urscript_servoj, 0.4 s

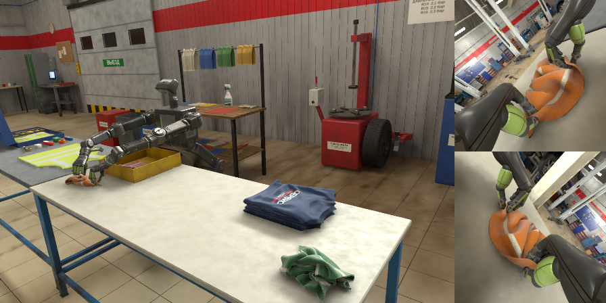R joints 81 13 -82 30 96 -41 -30, 749 -128 16, 19 1 -98, 78 60 16, 8, tips 15 36 123, 20 59 125, 4 60 125, -13 56 122, -28 58 110. L joints 81 -5 -61 7 88 -38 -38, 762 42 22, 22 -14 -97, -81 53 -26, 2, tips 15 -33 124, 21 -49 125, 9 -51 127, -12 -47 122, -27 -49 109. Torso joints 306. Base. Camera 1745 1848 729, -75 -60 -29, -61 79 -6
servoj([1.4207, 0.2217, -1.4311, 0.5188, 1.6724, -0.7140, -0.5260]) # right
rq_move(233) # right
set_thumb([0.015, 0.036, 0.123]) # right
set_index([0.020, 0.059, 0.125]) # right
set_middle([0.004, 0.060, 0.125]) # right
set_ring([-0.013, 0.056, 0.122]) # right
set_little([-0.028, 0.058, 0.110]) # right
servoj([1.4094, -0.0810, -1.0566, 0.1269, 1.5287, -0.6627, -0.6546]) # left
rq_move(251) # left
set_thumb([0.015, -0.033, 0.124]) # left
set_index([0.021, -0.049, 0.125]) # left
set_middle([0.009, -0.051, 0.127]) # left
set_ring([-0.012, -0.047, 0.122]) # left
set_little([-0.027, -0.049, 0.109]) # left
set_torso([0.306])
set_base([0.000, 0.000, 0.0000])

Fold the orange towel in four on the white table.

servoj([1.4237, 0.1972, -1.4210, 0.4757, 1.6809, -0.7238, -0.5526]) # right
rq_move(255) # right
set_thumb([0.020, 0.068, 0.108]) # right
set_index([0.020, 0.042, 0.118]) # right
set_middle([0.005, 0.051, 0.121]) # right
set_ring([-0.013, 0.055, 0.122]) # right
servoj([1.4059, -0.0790, -1.0576, 0.1304, 1.5273, -0.6619, -0.6524]) # left
rq_move(255) # left
set_thumb([0.019, -0.069, 0.106]) # left
set_index([0.018, -0.028, 0.115]) # left
set_middle([0.005, -0.038, 0.120]) # left
set_ring([-0.012, -0.048, 0.122]) # left
set_base([0.000, 0.000, -0.0005])
